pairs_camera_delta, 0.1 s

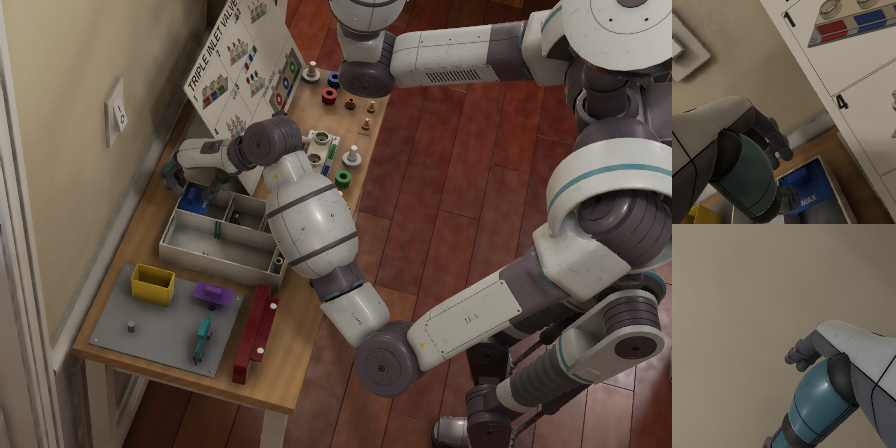R -166 -458 1777, -75 51 -41, -65 -68 34, 119, tips 21 -14 152, 30 130 154, 6 130 155. L -274 -70 2176, -25 59 77, 95 31 7, 35, tips 21 -31 153, 34 -87 154, 9 -86 154. Camera 1775, 12 -62 -78

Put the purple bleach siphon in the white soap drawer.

R: position x=+0 y=+0 z=+0 thumb thumb_x=+0 thumb_y=+0 thumb_z=+0 | L: position x=+9 y=+16 z=-28 rotation rx=+1.6 ry=-8.0 rz=-10.1 grip=+3 thumb thumb_x=+0 thumb_y=+2 thumb_z=+0 index index_x=+0 index_y=+0 index_z=+0 middle middle_x=+0 middle_y=-1 middle_z=+0
